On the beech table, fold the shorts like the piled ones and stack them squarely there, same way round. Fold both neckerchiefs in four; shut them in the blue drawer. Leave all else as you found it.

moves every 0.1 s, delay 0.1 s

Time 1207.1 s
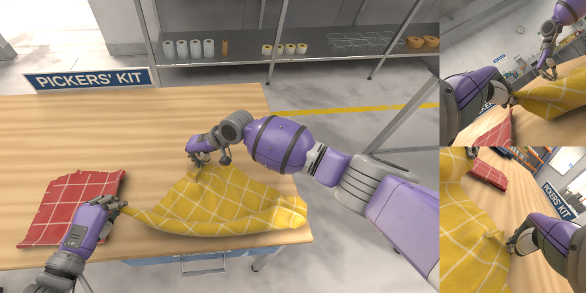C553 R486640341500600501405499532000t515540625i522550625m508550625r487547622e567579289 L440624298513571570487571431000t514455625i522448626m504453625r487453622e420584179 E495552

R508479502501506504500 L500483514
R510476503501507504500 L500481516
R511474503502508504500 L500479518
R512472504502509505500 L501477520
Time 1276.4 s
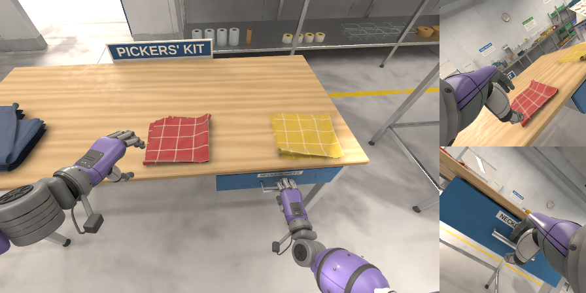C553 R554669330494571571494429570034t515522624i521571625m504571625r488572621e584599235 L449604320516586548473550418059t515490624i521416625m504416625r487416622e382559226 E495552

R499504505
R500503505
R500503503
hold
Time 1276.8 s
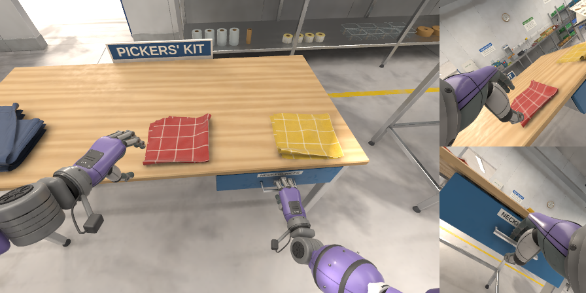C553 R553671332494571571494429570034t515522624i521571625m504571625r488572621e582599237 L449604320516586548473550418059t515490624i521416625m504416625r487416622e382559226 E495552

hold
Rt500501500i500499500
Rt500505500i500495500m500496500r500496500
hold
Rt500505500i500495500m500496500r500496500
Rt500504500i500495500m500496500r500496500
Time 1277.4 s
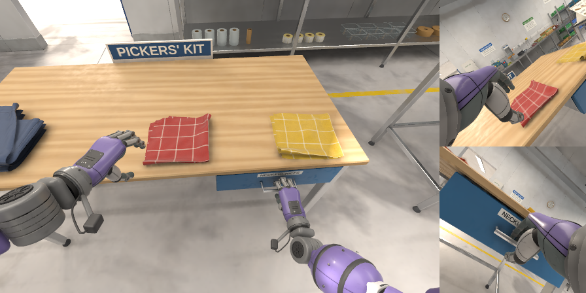C553 R553671332494571571494429570029t515525624i521568625m504569625r488570621e582600238 L449604320516586548473550418059t515490624i521416625m504416625r487416622e382559226 E495552

Rt500504500i500495500m500496500r500496500
Rt500504500i500495500m500496500r500496500
Rt500504500i500495500m500496500r500496500
Rt500504500i500495500m500496500r500496500
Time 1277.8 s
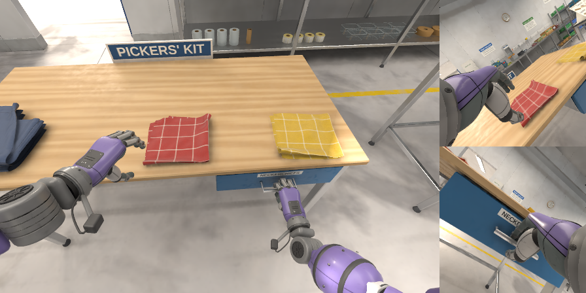C553 R553671332494571571494429570017t515531624i521562626m504563625r488564621e582600238 L449604320516586548473550418059t515490624i521416625m504416625r487416622e382559226 E495552

Rt500504500i500494500m500496500r500496500
Rt500504500i500494500m500495500r500496500
Rt500504500i500494500m500495500r500496500
Rt500504500i500499499m500495500r500496500
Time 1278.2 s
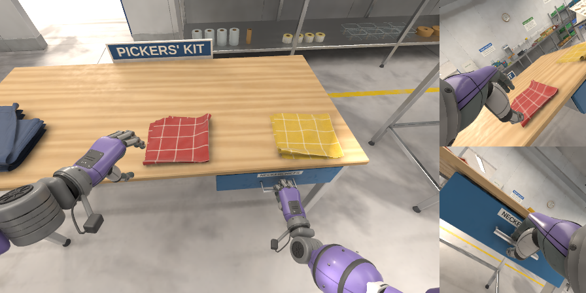C553 R553671332494571571494429570006t515536624i521556626m504558625r488559621e582600238 L449604320516586548473550418059t515490624i521416625m504416625r487416622e382559226 E495552

Rt500504500m500495500r500495500
Rt500504500m500495500r500495500
Rt500501500i500497500m499500500r500494500
Rt501510495i499491497m500499498r500498499
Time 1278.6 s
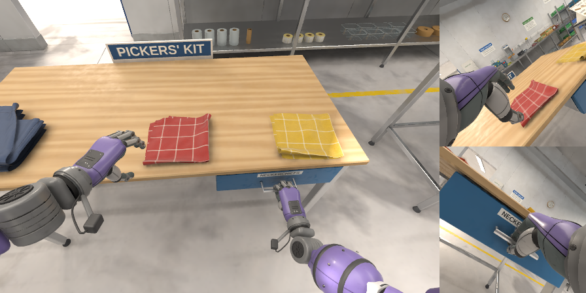C553 R553671332494571570494429570000t515540624i521555625m504552625r487555622e582600238 L449604320516586548473550418059t515490624i521416625m504416625r487416622e382559226 E495552

Rt503523488i499484493m500495496r501495498
Rt505534480i498477488m501491495r501493497
hold
Rt505530482
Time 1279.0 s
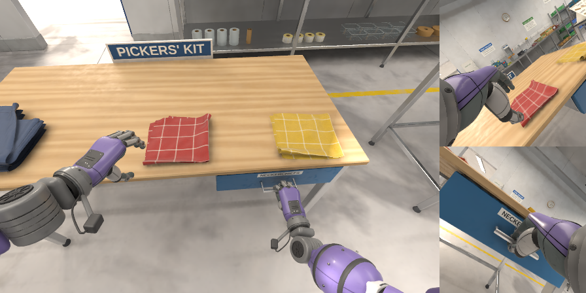C553 R553671332494571570494429571000t516545622i522553625m504549623r488552622e582600238 L449604320516587548473550418059t515490624i521416625m504416625r487416622e382559226 E495552

Rr501494497
Ri497478489
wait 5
Rt505531482r501495498
R500499497
R500499495m500494496
R500499493t505531481
R501499490
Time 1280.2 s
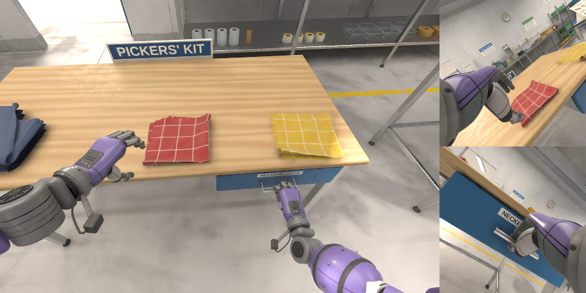C553 R553671332494571570494429570000t516546622i522553625m504549623r487552622e582600238 L449604320516587548473550418059t515490624i521416625m504416625r487416622e382559226 E495552

R501499487
R501498484
R501498482
R501499480
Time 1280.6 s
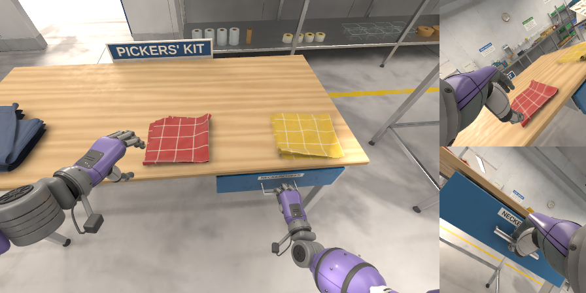C553 R553671330494571570494429571000t516546622i522553625m504549623r487552622e583599236 L449604320516587548473550418059t515490624i521416625m504416625r487416622e382559226 E495552

R502499479
R502498476
R502498475
R502499475
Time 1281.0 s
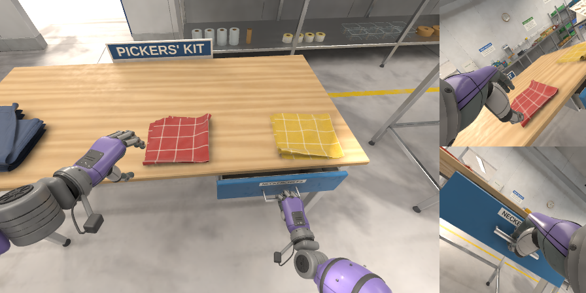C553 R554671323494571570493429571000t516546622i522553625m504549623r487552622e585598232 L449604320516587548473550418059t515490624i521416625m504416625r487416622e382559225 E495552

R502499475
R502498473
R502498473
R502498474
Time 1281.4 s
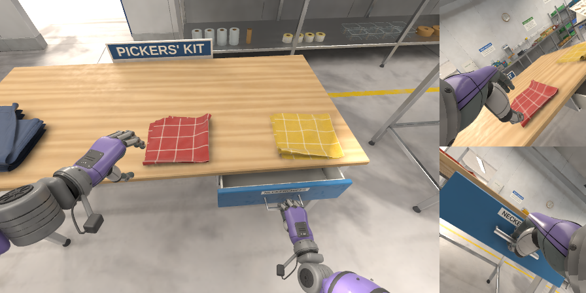C553 R555671315494571570494429571000t516546622i522553625m504549623r487552622e587597227 L449604320516587548473550418059t515490624i521416625m504416625r487416622e382559225 E495552

R502499474
R502498474
R502498474
R502498474
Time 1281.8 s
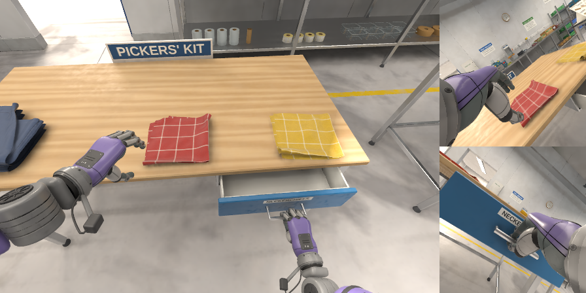C553 R555671307494571570493429571000t516546622i522553625m504549623r487552622e589596222 L449604320516587548473550418059t515490624i521416625m504416625r487416622e382559226 E495552

R502498473
R503498473
R503498474
R502498474
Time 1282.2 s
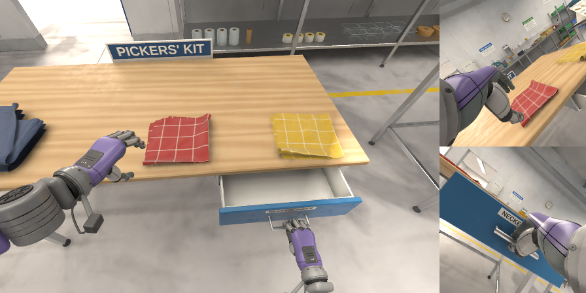C553 R556671299494571570493429571000t516546622i522553625m504549623r487552622e590594218 L449604320516587548473550418059t515490624i521416625m504416625r487416622e382559226 E495552

R502498474
R502498474
R502498475
R502498478
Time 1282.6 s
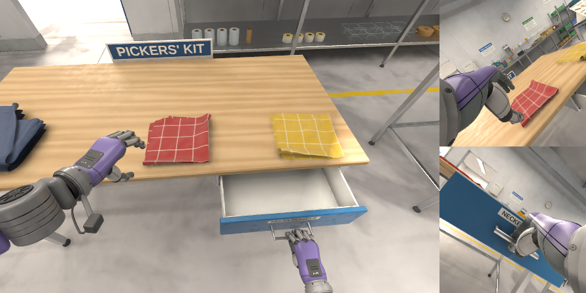C553 R557671291494571570494429570000t516546622i522553625m504549623r487552622e591593214 L449604320516587548473550418059t515490624i521416625m504416625r487416622e382559226 E495552

R502498481
R502498483
R502498485
R501498487
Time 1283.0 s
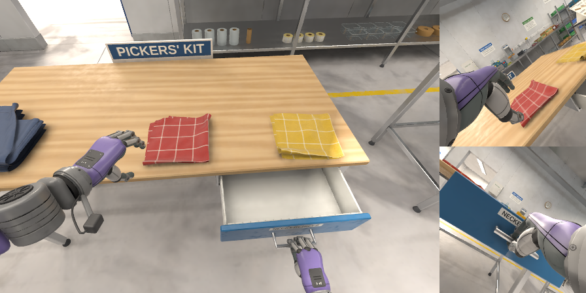C553 R557671287494571570493429570000t516546622i522553625m504549623r487552622e592592212 L449604320516587548473550418059t515490624i521416625m504416625r487416622e382559226 E495552

hold
hold
R501498493
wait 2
R501498490
R501498488
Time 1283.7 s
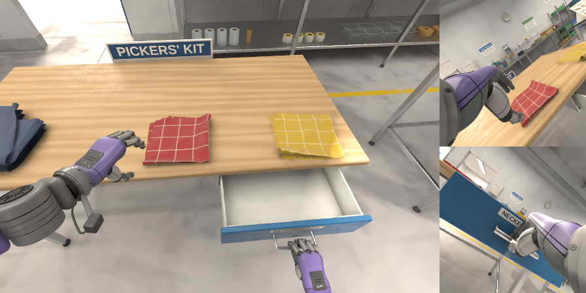C553 R557671285494571570493429570000t516546622i522553625m504549623r487552622e592591211 L449604320516587548473550418059t515490624i521416625m504416625r487416622e382559226 E495552

R502498487
R502498487
R502498487
R502498486
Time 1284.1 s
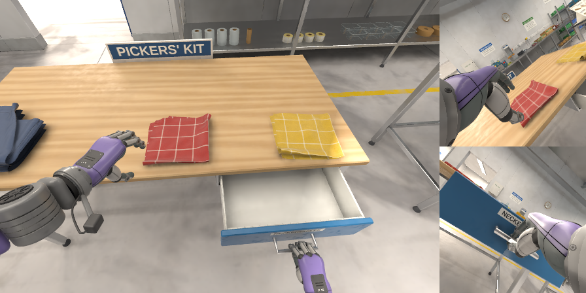C553 R557671284494571570494429570000t516546622i522553625m504549623r487552622e592591210 L449604320516587548473550418059t515490624i521416625m504416625r487416622e382559226 E495552

R502498486
R502498486
R502498487
R502498487
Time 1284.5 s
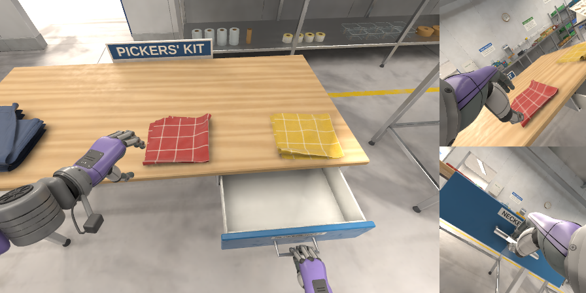C553 R558671281494571570494429570000t516546622i522553625m504549623r487552622e592590209 L449604320516587548473550418059t515490624i521416625m504416625r487416622e382559226 E495552

R502498487
R502498487
R502498487
R502498486
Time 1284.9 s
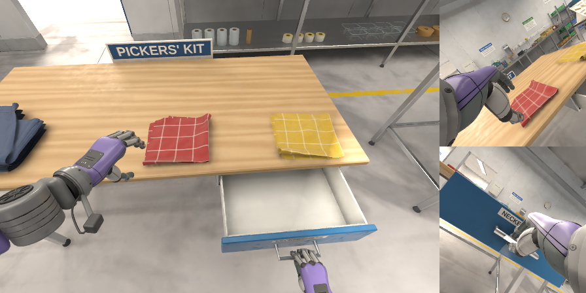C553 R558671278494571570493429570000t516546622i522553625m504549623r487552622e592590208 L449604320516587548473550418059t515490624i521416625m504416625r487416622e382559226 E495552

R502498486
R502498486
R502498487
R502498487
